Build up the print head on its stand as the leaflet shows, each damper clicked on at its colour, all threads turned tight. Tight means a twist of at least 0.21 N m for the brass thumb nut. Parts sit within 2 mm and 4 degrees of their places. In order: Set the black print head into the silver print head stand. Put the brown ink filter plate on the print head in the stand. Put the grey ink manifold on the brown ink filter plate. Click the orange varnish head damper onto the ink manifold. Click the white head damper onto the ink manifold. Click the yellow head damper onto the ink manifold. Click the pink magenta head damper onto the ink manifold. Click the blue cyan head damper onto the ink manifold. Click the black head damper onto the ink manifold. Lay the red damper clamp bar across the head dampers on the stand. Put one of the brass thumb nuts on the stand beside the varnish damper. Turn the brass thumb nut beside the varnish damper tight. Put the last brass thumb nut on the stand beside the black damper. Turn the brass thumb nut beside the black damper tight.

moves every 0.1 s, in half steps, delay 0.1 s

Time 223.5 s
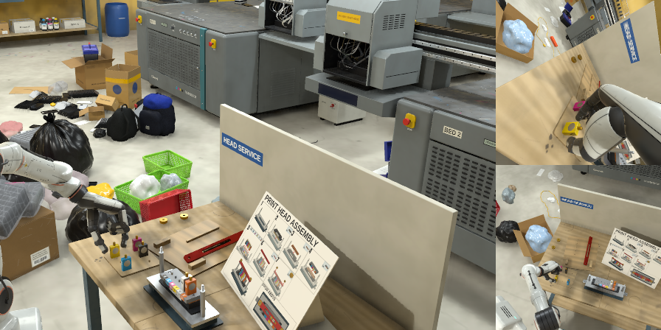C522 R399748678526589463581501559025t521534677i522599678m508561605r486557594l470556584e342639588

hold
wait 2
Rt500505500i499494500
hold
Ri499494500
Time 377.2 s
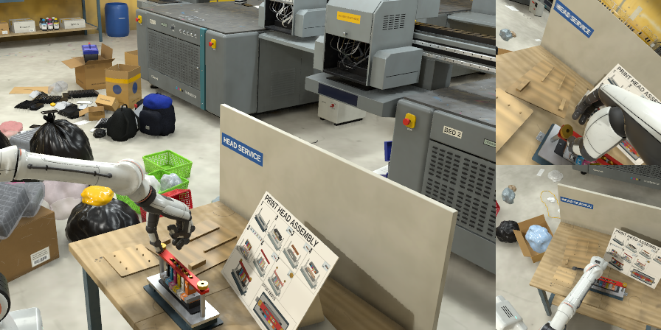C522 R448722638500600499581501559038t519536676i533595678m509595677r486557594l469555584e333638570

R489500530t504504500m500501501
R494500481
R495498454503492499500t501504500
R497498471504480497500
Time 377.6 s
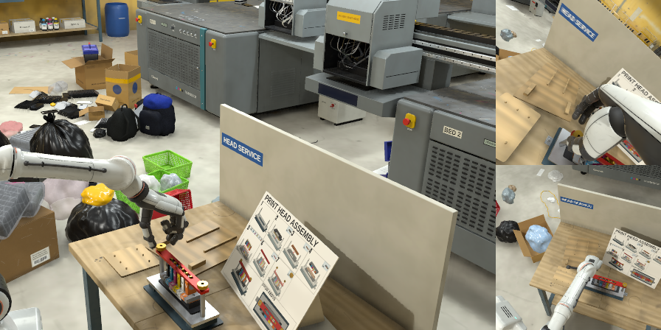C522 R444721642501600499581500559038t523537677i533596678m509596678r486557594l469555584e331638569

R500500491504472497500t499500500
R499502497503468499500t499499500
R500500496503468499500t499498500
R501500498504468497500
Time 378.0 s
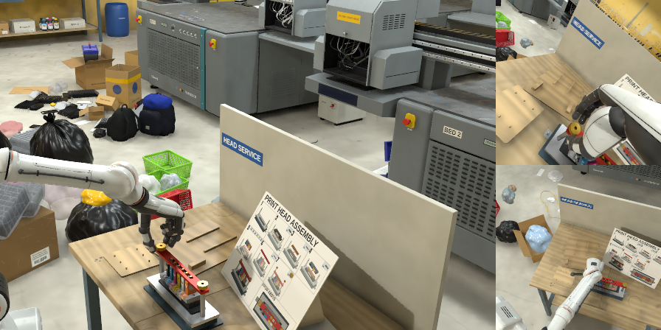C522 R443721638503600501568497573037t522538677i533596678m509596678r486557594l469555584e330639569

R501502498504470497500
R501502498505470498500
R501498498504476500500
R499500497502488501500
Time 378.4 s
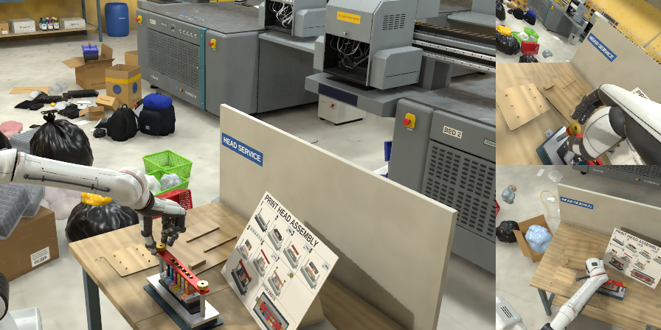C522 R444722638505600505548494587038t522537677i533596678m509596678r486557594l469555584e334638571

R499500497
hold
hold
hold
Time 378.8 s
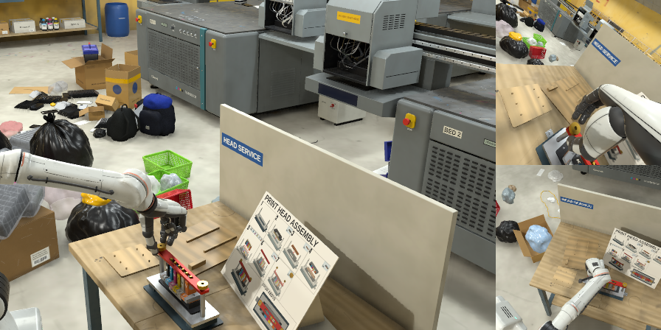C522 R444722638504600506543493590038t522537677i533596678m509596678r486557594l469555584e335638572

Rt500505500i500497501m500494500
hold
Rt500505500i500496500m500494500
Rt500505500i500494500m500494500
Ri500494500m500494500
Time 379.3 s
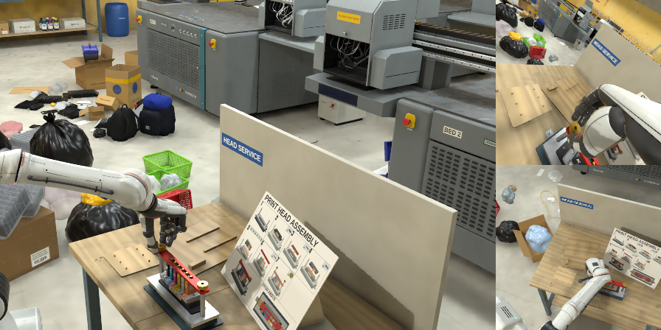C522 R444722638504600506544493590028t522542677i533592678m509590678r486557594l469555584e335638572

Rt500499500i500495500m500494500
Ri500494500m500499500
Ri500494500
Rt501514497i499494498m499493497r500500498l501500499
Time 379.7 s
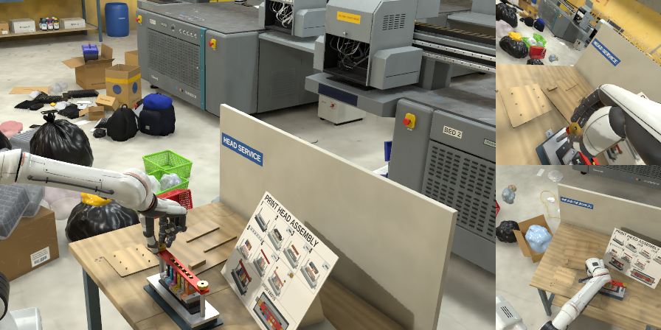C522 R444722638504600506544493590024t522541677i534586679m509586679r486557594l469555584e335638572

Rt502527492i498489495m499486494r500500496l501501496
Rt503536487i497484493m499482492r500500496
Rt502528491i498486495m499486494r500500496l501501496
R498498499500506500500t502524493i498488496m499488495r500500496l501501497
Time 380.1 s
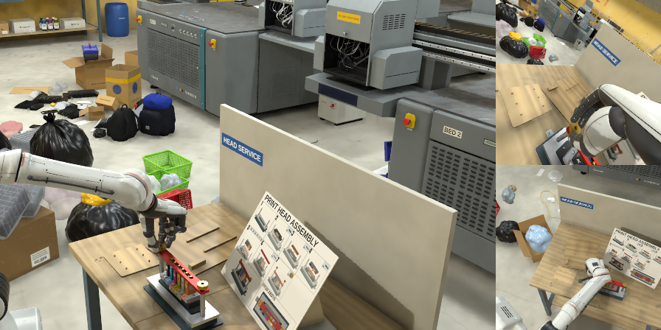C522 R444722638504600506544493590019t521545676i534585678m509585678r486557590l470556581e335638572

R498498499500518500500t502523493r500500496l501501497
R498498499501526498500r500501496l500501497
R498498499501530498500m500487494r500501496l500501497
R501498498500530500500
